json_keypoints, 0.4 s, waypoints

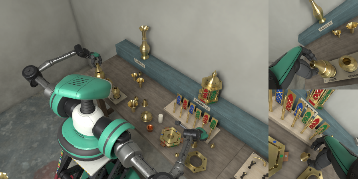R 435 -461 68, 0 0 -100, 99 -14 0, 38, tips 15 20 124, 24 73 125, 6 74 125, -10 40 66, -21 39 60. L 459 397 204, 0 0 -100, -100 -7 0, 23, tips 15 -26 124, 24 -65 125, 6 -65 125, -10 -42 56, -22 -42 51. Base. Camera -245 -652 1208, 49 48 -73, 65 -76 -7
{"right": {"points": [435.5, -460.4, 188.3, 406.5, -456.4, 68.3, 464.3, -464.8, 68.3], "thumb": [15.1, 20.4, 123.9], "index": [23.6, 73.5, 125.2], "middle": [6.0, 74.2, 124.9], "ring": [-10.2, 40.3, 65.9], "little": [-21.1, 39.4, 59.8]}, "left": {"points": [458.4, 397.4, 323.8, 436.9, 396.1, 203.8, 480.2, 398.9, 203.9], "thumb": [14.8, -26.4, 124.3], "index": [23.6, -64.9, 124.7], "middle": [5.6, -64.8, 124.9], "ring": [-10.4, -41.9, 56.1], "little": [-21.9, -41.7, 51.0]}, "base": [0.0, 0.0, 0.000]}

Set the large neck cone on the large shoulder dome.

{"right": {"points": [436.2, -460.2, 188.4, 406.7, -456.2, 68.4, 465.3, -464.7, 68.4], "thumb": [15.1, 20.0, 124.2], "index": [24.0, 73.2, 125.3], "middle": [6.0, 73.5, 124.9], "ring": [-10.3, 40.2, 65.8], "little": [-21.3, 39.4, 59.8]}, "left": {"points": [458.1, 399.1, 317.0, 443.8, 398.5, 197.0, 472.1, 400.4, 197.0], "thumb": [15.7, -39.4, 121.3], "index": [22.8, -59.8, 123.3], "middle": [5.9, -58.7, 122.8], "ring": [-10.6, -42.1, 55.8], "little": [-21.2, -40.9, 51.6]}, "base": [0.1, 0.1, 0.000]}
